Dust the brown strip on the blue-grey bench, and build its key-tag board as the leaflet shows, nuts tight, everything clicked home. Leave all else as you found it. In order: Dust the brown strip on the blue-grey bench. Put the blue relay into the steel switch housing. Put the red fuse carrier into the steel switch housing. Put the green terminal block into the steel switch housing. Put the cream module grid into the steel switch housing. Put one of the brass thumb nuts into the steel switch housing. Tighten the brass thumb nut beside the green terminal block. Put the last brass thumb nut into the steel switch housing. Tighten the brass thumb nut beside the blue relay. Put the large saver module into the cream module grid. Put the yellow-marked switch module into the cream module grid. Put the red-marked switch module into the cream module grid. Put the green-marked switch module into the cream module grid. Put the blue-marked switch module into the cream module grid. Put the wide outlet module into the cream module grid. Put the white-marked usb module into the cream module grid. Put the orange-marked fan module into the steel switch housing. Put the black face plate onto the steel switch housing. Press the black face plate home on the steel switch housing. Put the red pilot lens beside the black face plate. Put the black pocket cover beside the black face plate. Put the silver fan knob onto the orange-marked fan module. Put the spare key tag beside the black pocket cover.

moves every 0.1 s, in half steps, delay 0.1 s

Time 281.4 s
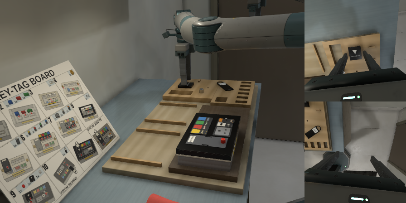C521 R618562615500600500548500588128e691517653 L531600570500600500536500593064e542535485

hold
hold
hold
hold
L502498496502500500473
hold
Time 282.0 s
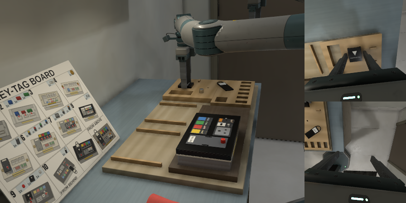C521 R618562615500600500548500588128e691517653 L531603570500600500536500593064e542537486

hold
L502498498
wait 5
L502498500
hold
hold
L502476498500500500500
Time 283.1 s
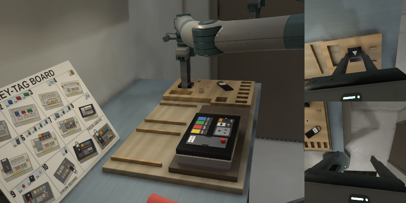C521 R618562615500600500548500588128e691517653 L531603570500600500536500593051e542537485

L502452496
L502422482
L502406458
L500412416
L498426378
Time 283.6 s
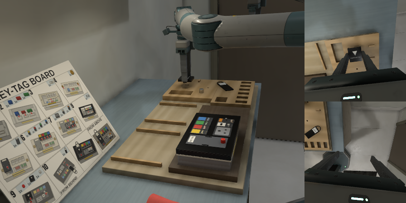C521 R619562615500600500548500588128e691517653 L531594568500600500536500593051e541532483

L497454346
L495472332
L499488325
L499494325
L499498325
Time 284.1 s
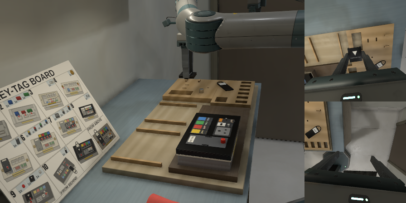C521 R618562615500600500548500588128e691517653 L530584540499600501536499593051e533528455

L499500325
L498500323
L498500323
L498500323
L499500325
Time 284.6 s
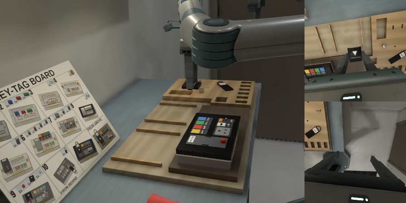C521 R618562615500600500548500588128e691517653 L529583506500600501536499593051e534530421

L497500327
L497500327
L497500327e577496348
L499500327e588492353
L499500327
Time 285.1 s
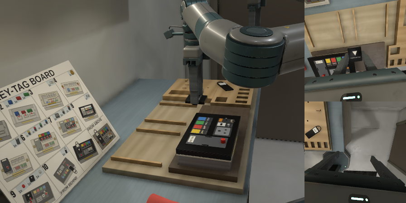C521 R618562615500600500548500588128e691517653 L528584471500600501536499593051e546531389

L499500329
L500502335498502500500
L499506345
L499514371
L500520401
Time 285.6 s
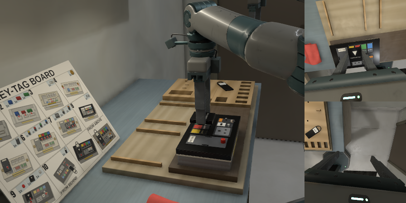C521 R618562614500600500548500588128e691517653 L528584437500600501536499593051e566530362

L502522440
L501520470
hold
hold
hold
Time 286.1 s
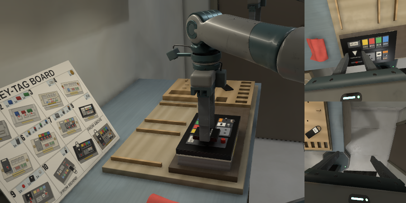C521 R618562614500600500548500588128e691517653 L527588424500600500537500593051e575530355

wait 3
L502498502
hold
hold
L502500504
L502502504
L502510504
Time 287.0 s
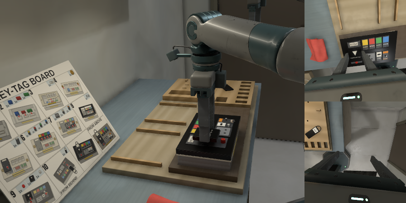C521 R618562614500600500548500588128e691517653 L527589425500600500536500593051e575530355

L502514500
L502512500
hold
L502504500
hold
hold
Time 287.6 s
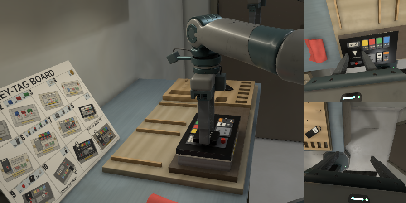C521 R618562615500600500548500588128e691517653 L527591425500600500536500593051e575530355

L502516500
L502526500
L502528500
hold
L502518500
L502510500
L502508500
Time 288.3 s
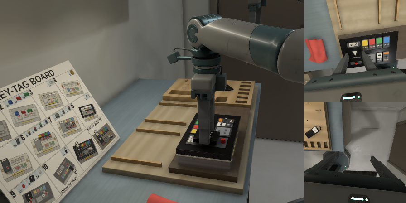C521 R619562615500600500548500588128e691517653 L527591425500600500536500593051e575530355

hold
hold
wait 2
L502520500
L502532500
L502534500
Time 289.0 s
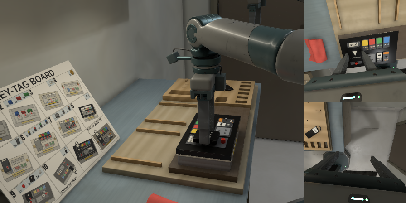C521 R618562615500600500548500588128e691517653 L527591425500600500536500593051e575530355

hold
hold
L502532500
L502520500
L502510500
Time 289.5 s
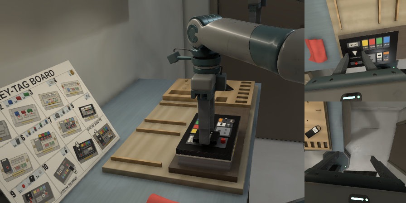C521 R619562615500600500548500588128e691517653 L527591425500600500536500593051e575530355

L502508500
L502506500
hold
hold
hold
L502524500
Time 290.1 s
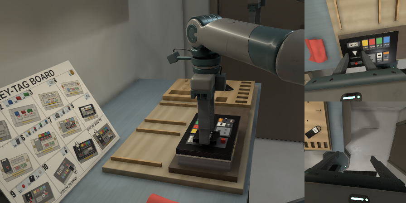C521 R618562615500600500548500588128e691517653 L527591425500600500536500593051e575530355

L502536500
L502540500
hold
hold
L502538500
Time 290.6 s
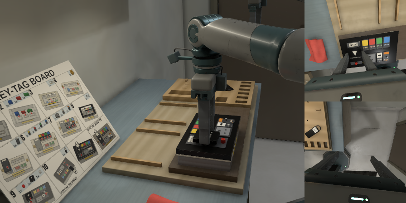C521 R619562615500600500548500588128e691517653 L527591425499600500537501593051e575530355

L502524500
L502510500
L502506500
hold
hold
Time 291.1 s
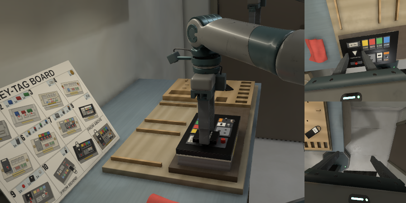C521 R618562615500600500548500588128e690518653 L527591425500600499536501593051e575530355

hold
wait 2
L504500502
L504494502
L504490502
L504486498
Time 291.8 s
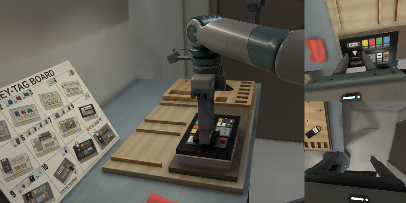C521 R618562615500600500548500588128e691517653 L527591425500600500536500593051e575530355

hold
L502492498
hold
hold
hold
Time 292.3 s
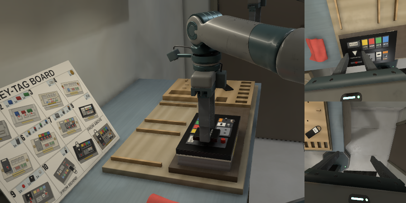C521 R618562614500600500548500588128e691517653 L528589425500600500536500593051e575530355

hold
L502500498
L502504496
L502510496
L502514498
L502512500
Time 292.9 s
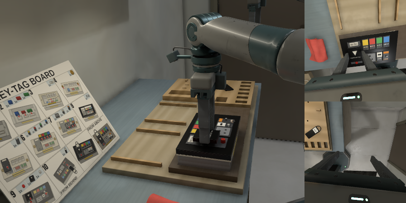C521 R618562614500600500548500588128e691517653 L527590424500600500536500593051e575530355

hold
hold
hold
hold
L502510500
L502520500
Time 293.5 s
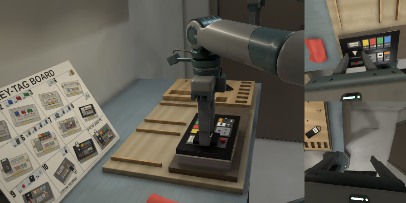C521 R618562614500600500548500588128e691517653 L527591424500600500536500593051e576530355

L502522500
L502520500
L502510498
L502500498502500498500
L502498498
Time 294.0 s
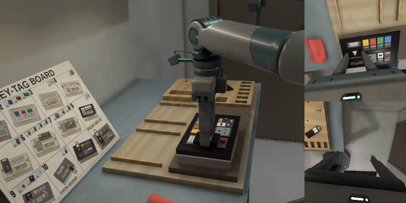C521 R619562615500600500548500588128e691517653 L528592424499600500536501593051e576530355

hold
hold
hold
hold
L502498500502500498510
L502498500502500498507
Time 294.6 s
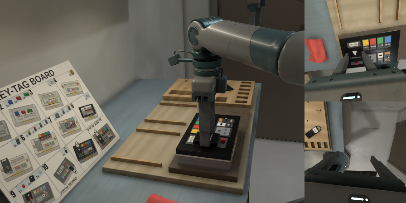C521 R618562615500600500548500588128e691517653 L528592424499600500536501593053e576530354

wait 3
L502498500
hold
hold
L502478500
L503460506
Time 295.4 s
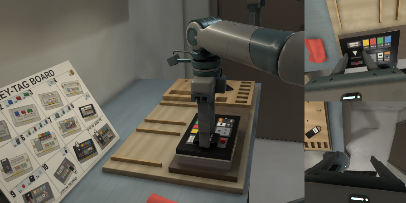C521 R618562614500600500548500588128e691517653 L527592424500600500536499593058e576530354

L506454540
Re500500500 L512462577e442496546
L518476621
L521484649498500500476
L524490664
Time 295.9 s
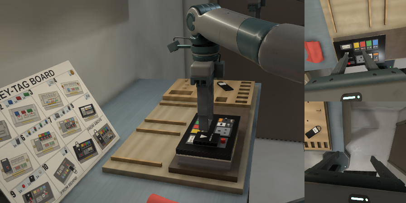C521 R618562614500600500548500588128e691517653 L529585437500600500536500593058e569530360

L525496670500500500500
L527498672
L525498672e404502648
L525498672e413496655
L525498672
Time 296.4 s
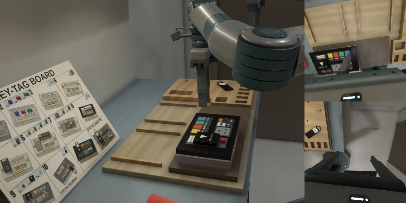C521 R618562615500600500548500588128e691517653 L533584471500600499536500593034e548531386

L527498672
L525498672
L525498672
L525500670
L525500670
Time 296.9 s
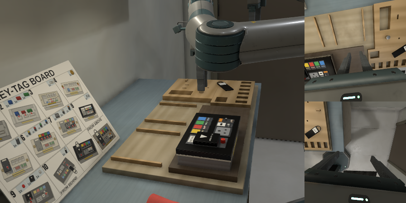C521 R618562615500600500548500588128e691517653 L538584506501600499536500593034e534530419

L525504668
L524514660
L522526644
L517538611e512512603
L509544573e511516567
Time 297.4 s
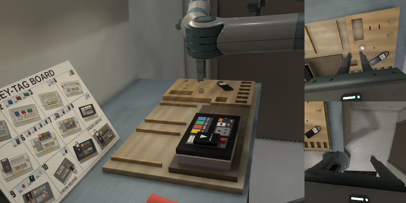C521 R618562615500600500548500588128e691517653 L543587539501600499536500593034e533531453

L504534536e508518535
Re496502500 Le503514514
hold
hold
hold
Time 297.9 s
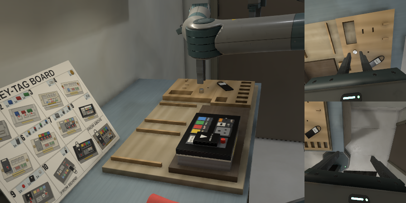C521 R619562615500600500548500588128e691517653 L544592546500600500536500593034e534534462

hold
hold
hold
L499498494
hold
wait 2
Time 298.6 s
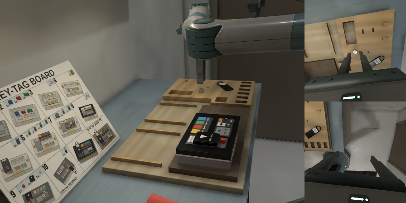C521 R618562615500600500548500588128e691517653 L544592546500600500536500593034e534534462

hold
L502522496
L502542496
L502558496
L502556498
L502538498
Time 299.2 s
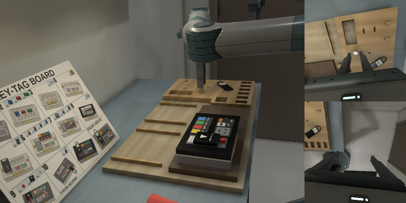C521 R618562615500600500548500588128e691517653 L544598546500600500536500593034e534537461

hold
hold
hold
hold
L500498498500500500466
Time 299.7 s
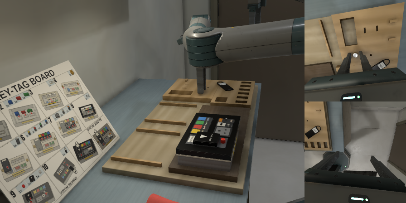C521 R618562615500600500548500588128e691517653 L544603546500600500536500593034e534539461

hold
hold
hold
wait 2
L502482498
L501462494500498500500
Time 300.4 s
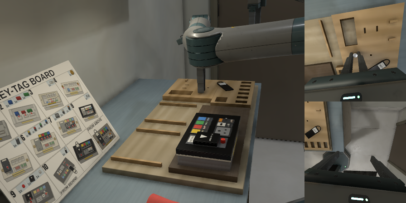C521 R618562615500600500548500588128e691517653 L544603546500600500536500593017e535539461

L502430482500484500500
L502412460500468500500
L502410417500450500500
L504424375500440500500
L504450343500432500500
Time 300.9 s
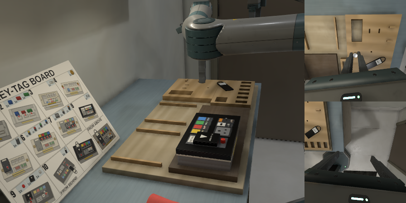C521 R619562615500600500548500588128e691517653 L544589538500600500519500598017e533533456

L505472327500426498500
L506488320498422498500
L508496318498418498500
L508498318498418498500e533496324
L508500318498418498500
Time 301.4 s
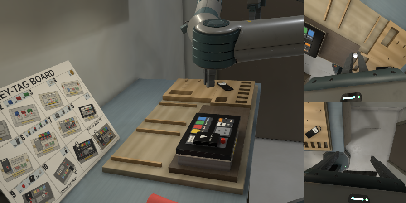C521 R618562615500600500548500588128e691517653 L545584504499600501467499594017e533530425

L508500318500418498500
L508502318500420498500
L507504324500424498500
L508508336498428498500
L507514365498436498500
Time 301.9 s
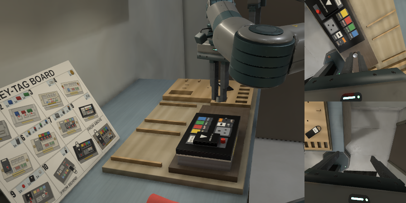C521 R618562614500600500548500588128e691517653 L546584469500600501422499563017e546530387

L506520397498444498500
L504520437498462500500
L503516470
L501508490
hold
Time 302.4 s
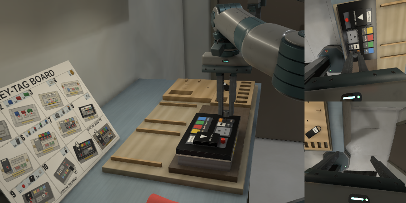C521 R618562614500600500548500588128e691517653 L546588452500600500407500536017e560531369

hold
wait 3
L502498502
hold
hold
hold
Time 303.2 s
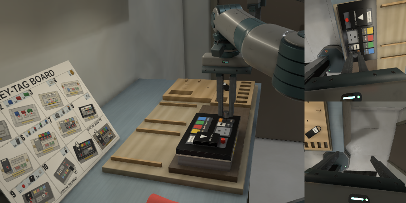C521 R618562615500600500548500588128e691517653 L546588452500600500407500536017e560531369

hold
L504502500
L504504502
L504510502
L504514502
L502512500
hold
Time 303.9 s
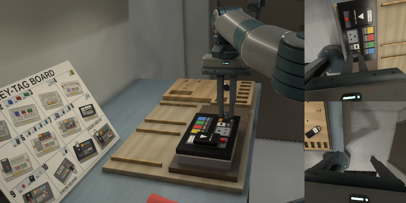C521 R618562615500600500548500588128e691517653 L546589452500600500407500536017e560532369

hold
L502500500
hold
hold
L502510500
L502520500
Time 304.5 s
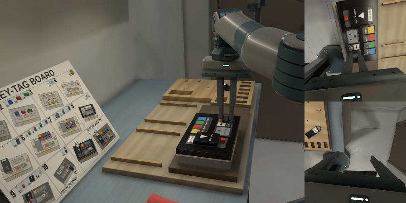C521 R618562615500600500548500588128e691517653 L546591452500600500407500536017e560532369

L502520498
L502516498
L504508498502500498500
L504500498
L504498498
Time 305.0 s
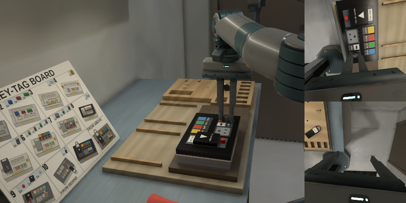C521 R618562615500600500548500588128e691517653 L546591452499600500407499536017e560532369

hold
hold
hold
hold
L502498500500500498510
L502498500500500498507
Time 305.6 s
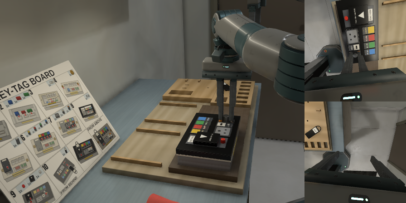C521 R618562615500600500548500588128e691517653 L546591452500600501407499536017e560532368

hold
L502498500
hold
hold
L502476500e494486505
L503456506
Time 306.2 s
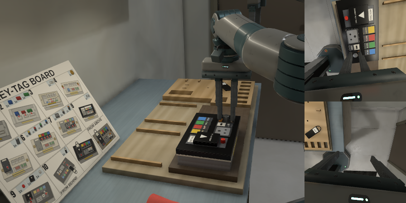C521 R618562615500600500548500588128e691517653 L547591452501600501407500536024e560532369

L510448535500496502500
L517458575500492502500
L525474614498488500500
L530484642498484500527
L534492655500482500500e406494666
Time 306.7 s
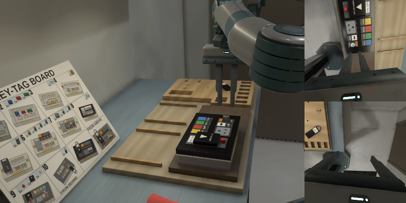C521 R618562614500600500548500588128e691517653 L549584464500600500405500532024e553529378

Re500498500 L536496659500482500500e417492671
L536498659502480500500e431492676
Re502496500 L536498661502480500500e443494676
Re496504500 L536498661502478500500e459494677
L536498661502478500500
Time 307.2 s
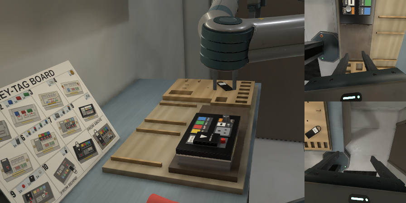C521 R618562615500600500548500588128e691517653 L555583497500600500402500519051e536528412

L534498661502478500500
L534498661502478502500
L536498659502480502500
L536500659502480502500
L534504659502480502500
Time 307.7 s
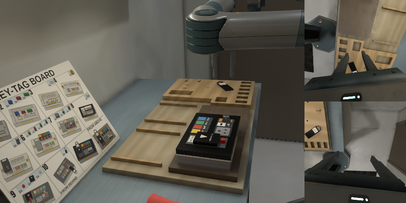C521 R618562615500600500548500588128e691517653 L562583530500600499400500504051e532527448

L532510658502480502500
L531522646502482500500
L527536626502482500500
L519548591504484502500
L512552555504486502500
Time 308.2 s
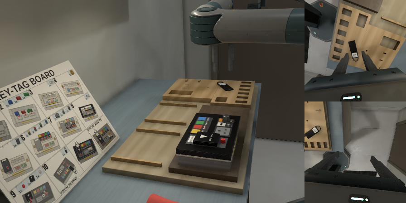C521 R619562615500600500548500588128e691517653 L569587560501600499401500490051e539528479

L505538526
hold
L500506500
hold
hold
